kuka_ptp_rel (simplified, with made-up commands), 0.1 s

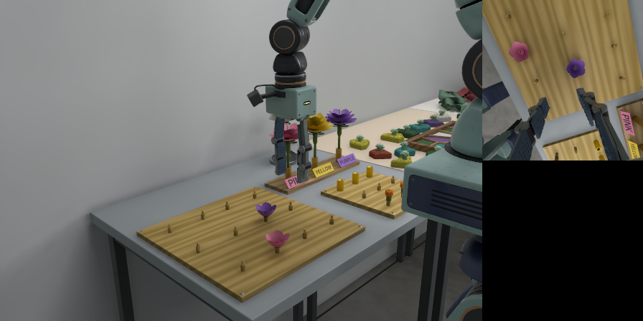R joints -11 22 7 126 -6 33 -63, 390 111 131, 0 -1 -100, 100 -7 0, 57. Torso joints 384. Base. Camera -254 817 475, 71 -62 -32, -67 -75 -4

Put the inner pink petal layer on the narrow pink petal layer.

PTP_REL {A1 -3.02, A2 0.98, A3 -0.12, A4 0.78, A5 0.02, A6 -1.90, A7 4.50}
